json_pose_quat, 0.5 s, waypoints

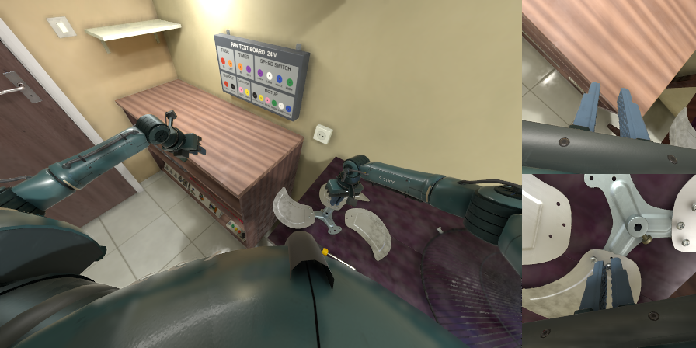R 539 -199 791, 0 1 -100, -28 96 1, 8. L 547 341 957, 55 -12 -82, 7 -98 19, 23. Base. Head 11 49. Camera 106 16 1397, 65 13 -75, 20 -98 0
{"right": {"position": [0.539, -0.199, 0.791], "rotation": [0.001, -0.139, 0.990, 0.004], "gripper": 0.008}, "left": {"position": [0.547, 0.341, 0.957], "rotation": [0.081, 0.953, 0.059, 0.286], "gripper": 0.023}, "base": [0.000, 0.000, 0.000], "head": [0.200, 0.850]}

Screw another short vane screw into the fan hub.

{"right": {"position": [0.540, -0.199, 0.786], "rotation": [0.001, -0.143, 0.990, 0.004], "gripper": 0.005}, "left": {"position": [0.551, 0.362, 0.959], "rotation": [0.002, 0.948, 0.002, 0.320]}, "head": [0.201, 0.847]}
